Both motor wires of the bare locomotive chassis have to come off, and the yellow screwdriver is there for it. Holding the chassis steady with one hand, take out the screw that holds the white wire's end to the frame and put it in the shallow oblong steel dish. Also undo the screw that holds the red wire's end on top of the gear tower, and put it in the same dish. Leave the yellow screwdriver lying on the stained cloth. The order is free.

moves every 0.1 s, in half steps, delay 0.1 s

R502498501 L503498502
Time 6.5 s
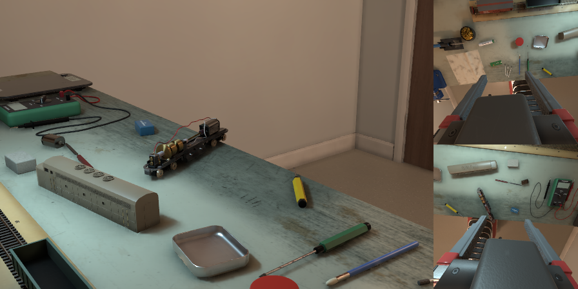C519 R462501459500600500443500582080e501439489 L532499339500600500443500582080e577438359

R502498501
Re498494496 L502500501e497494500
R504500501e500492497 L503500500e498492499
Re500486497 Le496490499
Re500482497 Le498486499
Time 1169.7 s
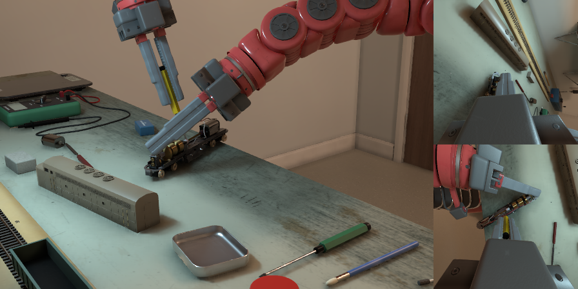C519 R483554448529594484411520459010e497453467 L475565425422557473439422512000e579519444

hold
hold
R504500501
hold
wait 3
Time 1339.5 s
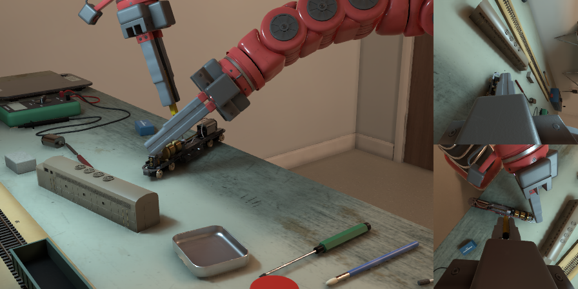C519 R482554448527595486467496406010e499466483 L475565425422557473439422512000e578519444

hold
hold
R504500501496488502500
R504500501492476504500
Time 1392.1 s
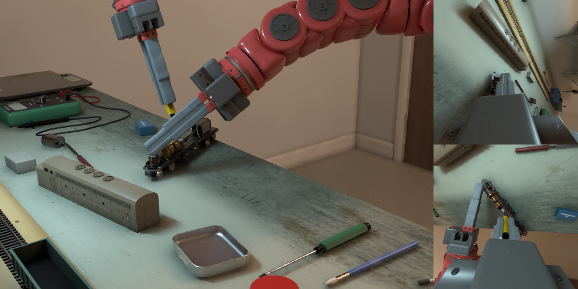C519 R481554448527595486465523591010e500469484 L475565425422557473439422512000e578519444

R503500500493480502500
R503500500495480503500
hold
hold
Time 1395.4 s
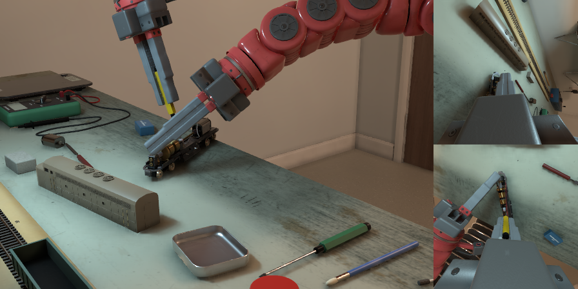C519 R481554448527595485426531560010e501470485 L475565425422557473439422512000e578519444

hold
hold
hold
hold
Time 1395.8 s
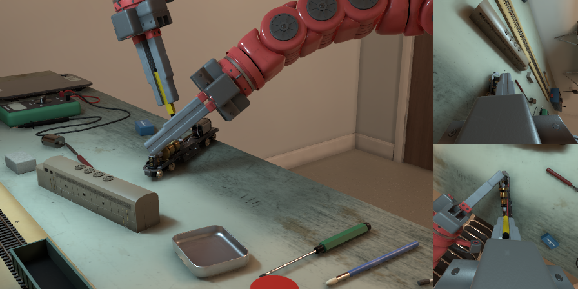C519 R481554448528595485422531554010e500470485 L475565425422557473439422512000e578519444

R503500500498488503500
R504498501493476505500
hold
R503500500496486502500
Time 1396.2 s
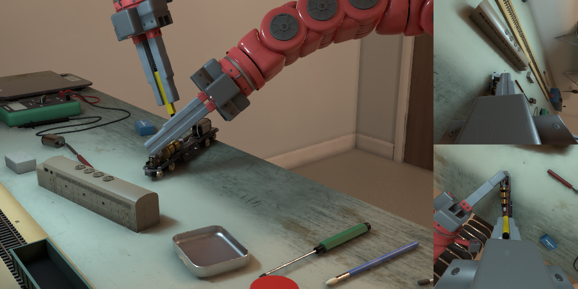C519 R481554448527595485419531550010e501470485 L475565425422557473439422512000e578519444

hold
hold
hold
hold
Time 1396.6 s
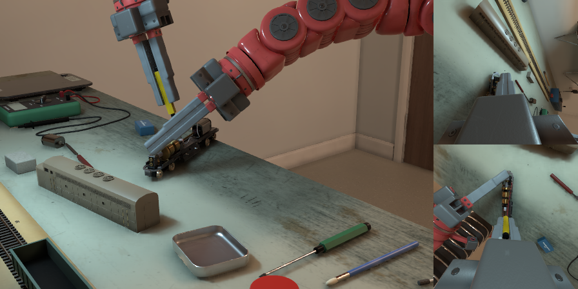C519 R481554448528595485416531544010e501470485 L475565425422557473439422512000e578519444

R503500500496486502500
R504500498495476503500
R504500498495476503500
hold
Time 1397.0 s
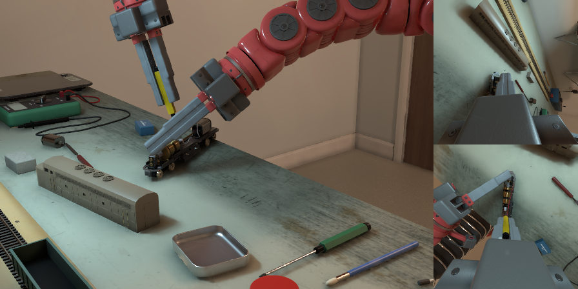C519 R481554448528595485412531537010e500470485 L475565425422557473439422512000e578519444

R503500500
hold
hold
hold
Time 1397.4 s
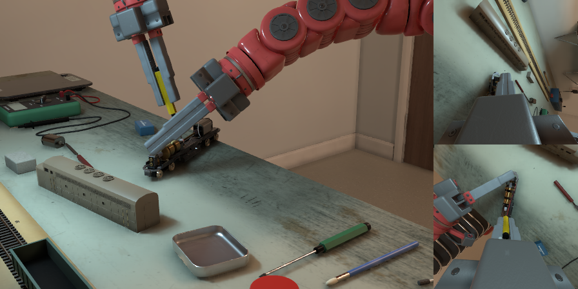C519 R481554448528595485411531533010e500470485 L475565425422557473439422512000e578519444

hold
hold
hold
hold
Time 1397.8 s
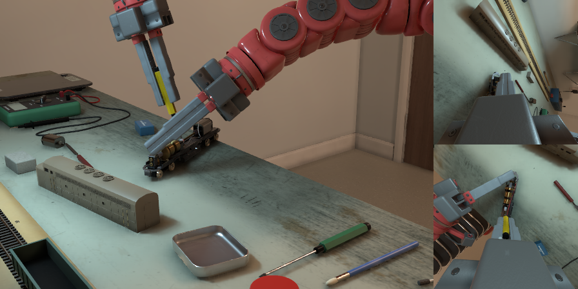C519 R481554448528595485411531533010e500470485 L475565425422557473439422512000e578519444

R502500501496488502500
R503498500493476505500
R503498500493478505500
hold
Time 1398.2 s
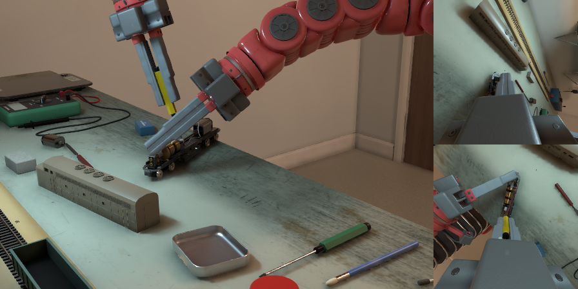C519 R481554448528595485408531525010e500470485 L475565425422557473439422512000e578519444

R503500500499494502500
hold
hold
hold
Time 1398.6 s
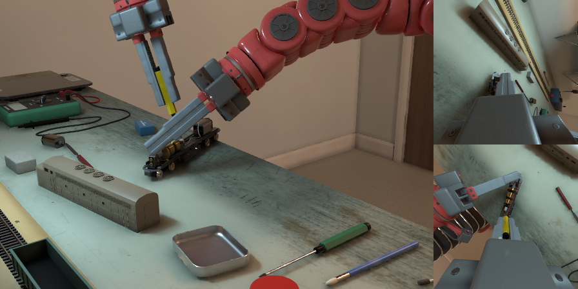C519 R481554448528595485407530521010e501470485 L475565425422557473439422512000e578519444

R503500500496488502500
R503500500493476502500
R503500500495478503500
R503498500498486503500
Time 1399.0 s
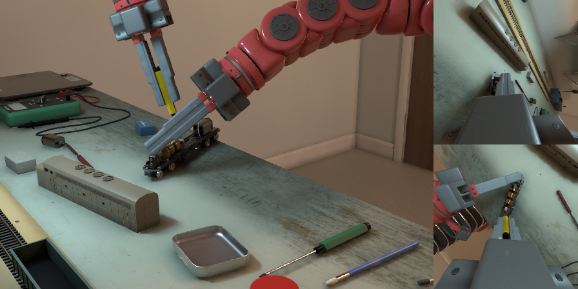C519 R481554448528595485406530513010e500470485 L475565425422557473439422512000e578519444

R503500500499494502500
hold
hold
hold
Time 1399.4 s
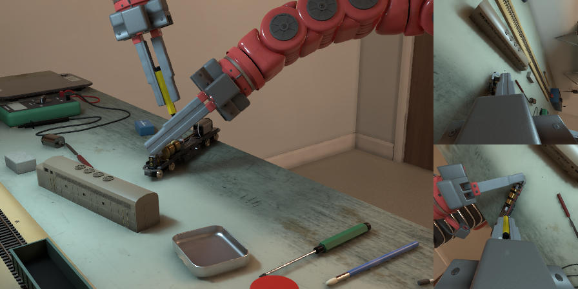C519 R481554448528595485405530509010e500470485 L475565425422557473439422512000e578519444

R504500498498486503500
R503500500493476505500
R504500501493476505500
R503500500496486502500
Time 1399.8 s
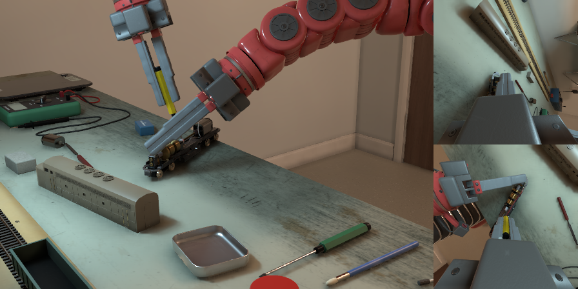C519 R481554448528595485404528501010e500470485 L475565425422557473439422512000e578519444

hold
hold
hold
R503500500496486502500
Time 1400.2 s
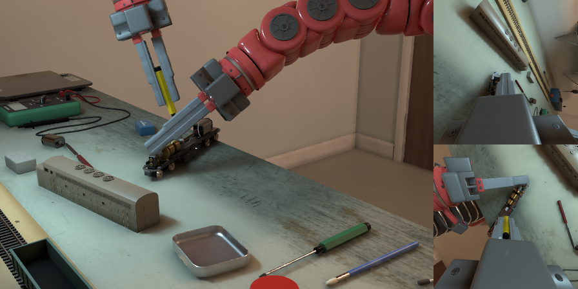C519 R481554449528595485404528497010e500470485 L475565425422557473439422512000e578519444

R504500501493476505500
R504500501493478505500
R504500498498486503500
hold
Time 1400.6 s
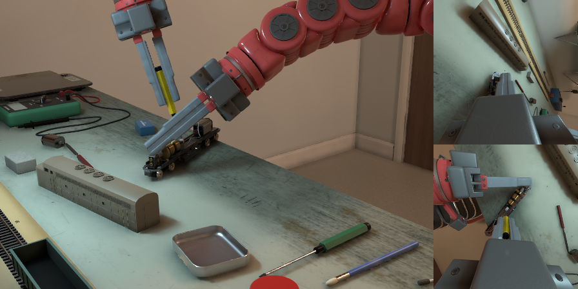C519 R481554449528595485404526487010e501470485 L475565425422557473439422512000e578519444

hold
hold
hold
R503500500496486502500
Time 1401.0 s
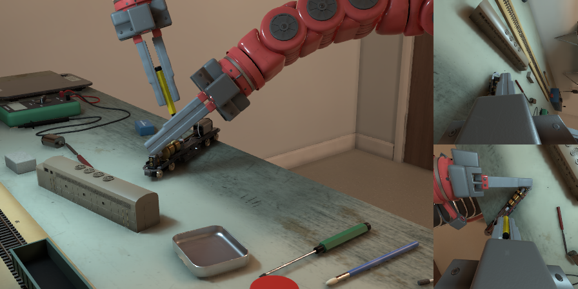C519 R481554448528595485405526485010e501470485 L475565425422557473439422512000e578519444

R504500501492476504500
R503500500493476502500
R503500500496486502500
hold
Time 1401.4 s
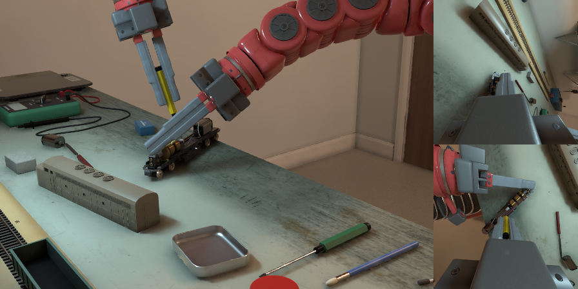C519 R481554449528595485406524475010e501470485 L475565425422557473439422512000e578519444

hold
hold
hold
hold
hold
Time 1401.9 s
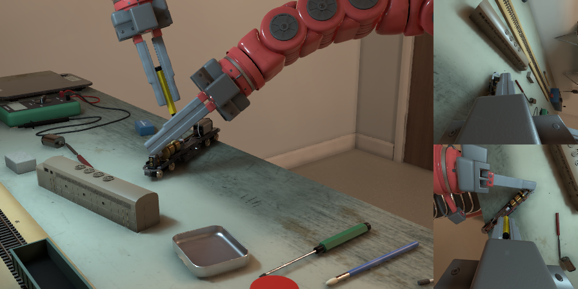C519 R481554449528595485407524473010e500471485 L475565425422557473439422512000e578519444

R503500500496488502500
R504500498493476505500
R504500498493476505500
hold
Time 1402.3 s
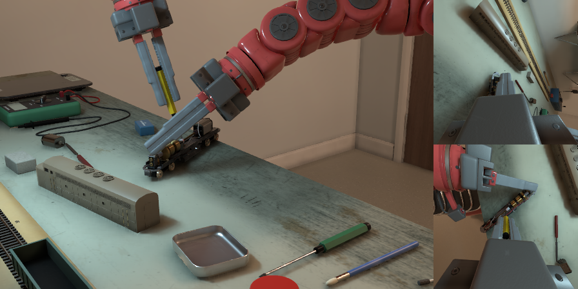C519 R481554449528595485409522466010e500471485 L475565425422557473439422512000e578519444

hold
hold
hold
R503500500496488502500
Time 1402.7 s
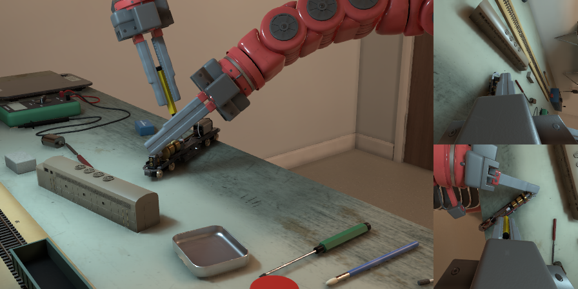C519 R481554449528595485410521462010e501470485 L475565425422557473439422512000e578519444

R501500498493476502500
R501500498493476502500
hold
hold
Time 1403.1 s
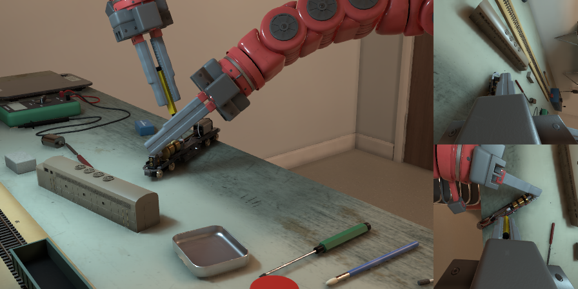C519 R481554449529595485414519452010e500471484 L475565425422557473439422512000e578519444

hold
hold
R504498498495488503500
R503500500492478504500
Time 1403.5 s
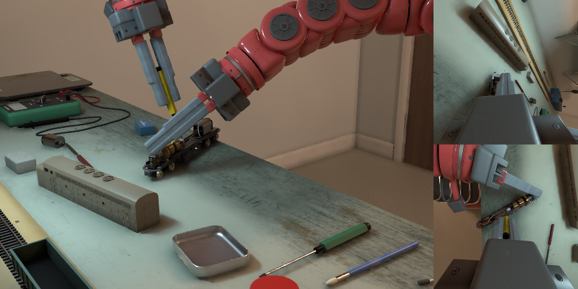C519 R481554449529595485415518451010e500471484 L475565425422557473439422512000e578519444

R503500500492478504500
hold
hold
R502498497
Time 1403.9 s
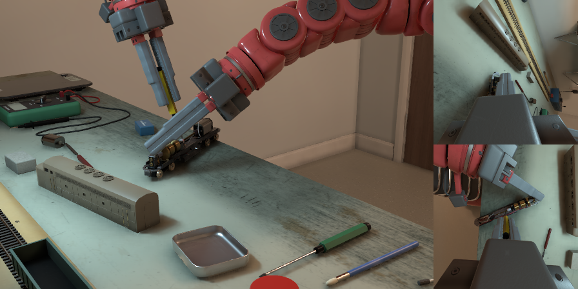C519 R481555449529594485420515441010e500471485 L475565425422557473439422512000e578519444

hold
hold
hold
R501496498
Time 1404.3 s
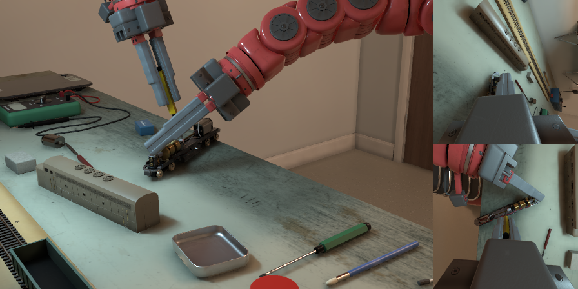C519 R481554449529595485421515441010e500471484 L475565425422557473439422512000e578519444

R500492500499500502500
R497490500
hold
R499494502
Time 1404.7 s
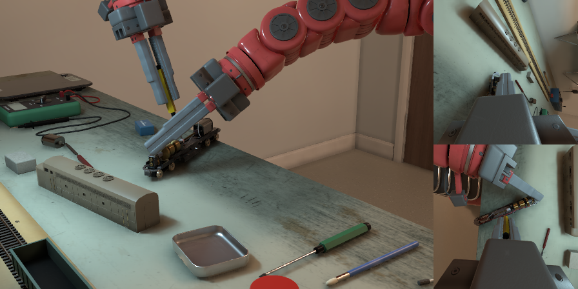C519 R481554449528595485421514441010e500470485 L475565425422557473439422512000e578519444

hold
hold
hold
R504496498511532496500
R501496498521566489500
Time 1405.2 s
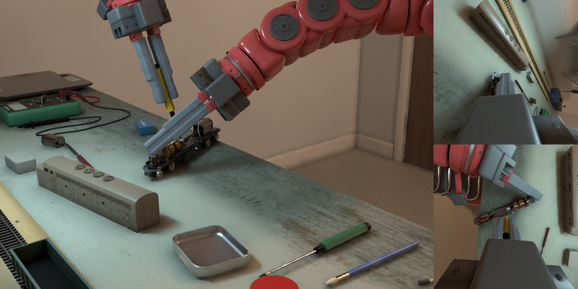C519 R481553449528595485420515441010e500470485 L475565425422557473439422512000e578519444

R501498498530592485500
R503498500530598485500
R504498501521572489500
hold
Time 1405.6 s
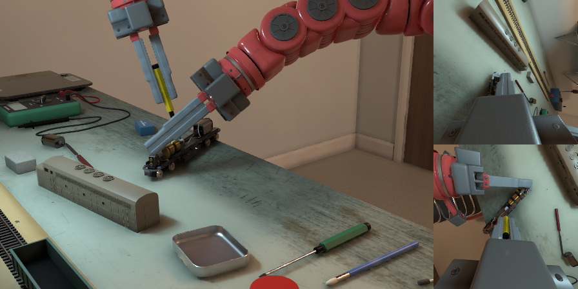C519 R481553449528595485404527487010e500470484 L475565425422557473439422512000e578519444

hold
R503498500
hold
hold
hold
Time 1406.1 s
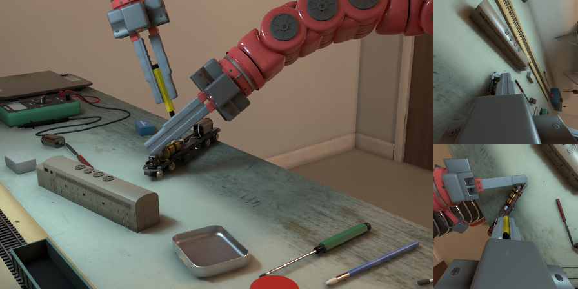C519 R481553449529595485404529499010e500471485 L475565425422557473439422512000e578519444

R503498500502502501500
hold
R503496500500502503500
R503496500500500503500
hold
R504496498500500503500
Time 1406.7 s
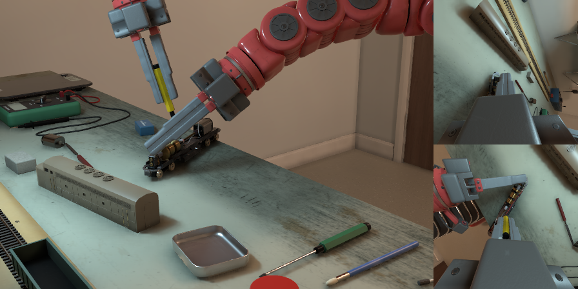C519 R481553449528595485404528500010e500470485 L475565425422557473439422512000e578519444

hold
hold
hold
hold
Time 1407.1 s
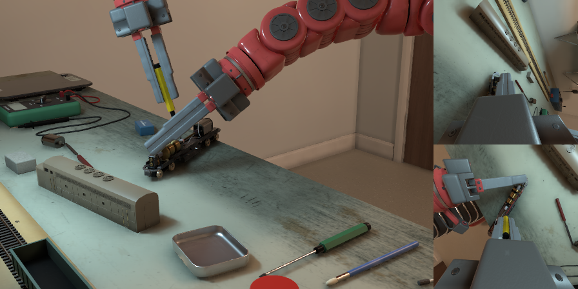C519 R481553449527595486404527500010e501469485 L475565425422557473439422512000e578519444

R503498500499496502500
R503500500497490500500
R504500501496488502500
R504500498496486502500
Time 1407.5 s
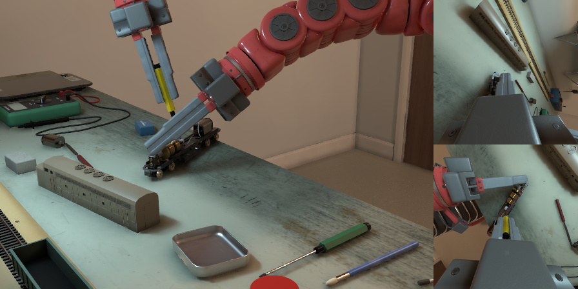C519 R481553449527595486404527497010e501469485 L475565425422557473439422512000e578519444

R504500498496486502500
R504500498496488502500
R506498499498490503500
R503498500499492502500
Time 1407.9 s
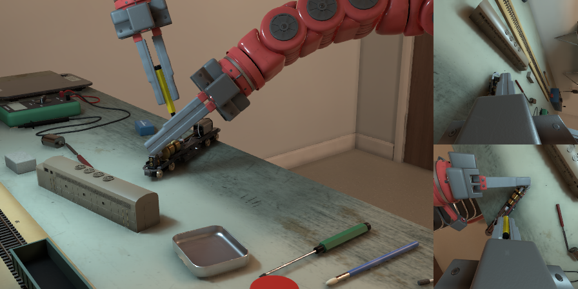C519 R481554449527595485404526489010e501470485 L475565425422557473439422512000e578519444

R503498500
hold
hold
hold
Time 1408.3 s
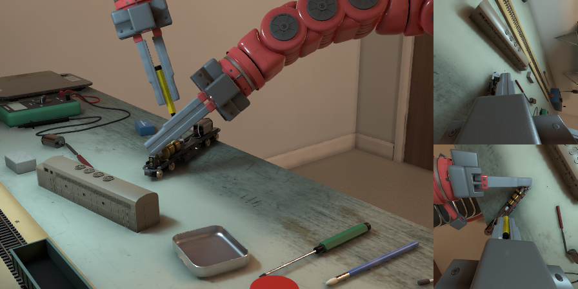C519 R481554449527595486404525486010e501470485 L475565425422557473439422512000e578519444

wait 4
R504496498
hold
hold
hold
R503498500
hold
hold
R504498501
hold
hold
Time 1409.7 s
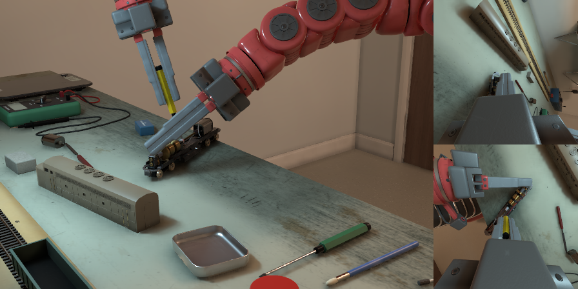C519 R482554448527595486404525486010e501470485 L475565425422557473439422512000e578519444

R503498500
hold
hold
hold
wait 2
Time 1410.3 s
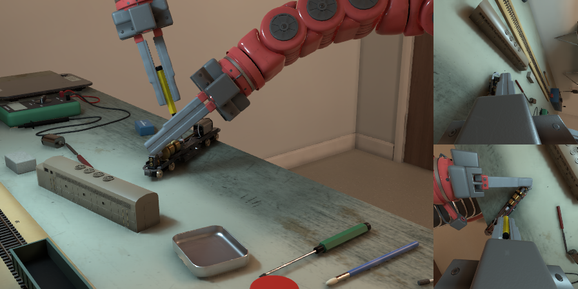C519 R482554449527595486404525486010e501470485 L475565425422557473439422512000e578519444

hold
hold
hold
hold
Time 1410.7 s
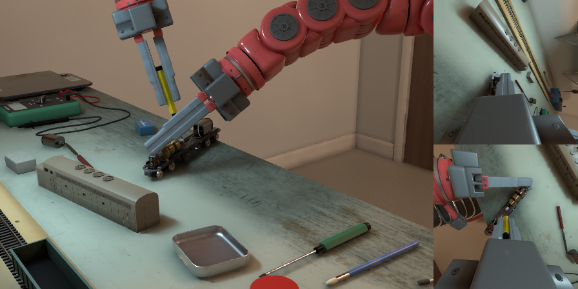C519 R482554449527595486404525486010e501470485 L475565425422557473439422512000e578519444

R501496498
hold
hold
hold
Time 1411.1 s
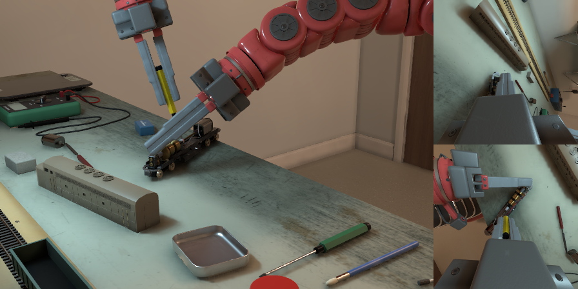C519 R481554448527595486404525486010e501470485 L475565425422557473439422512000e578519444

R503498500
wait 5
R504498498
hold
hold
hold
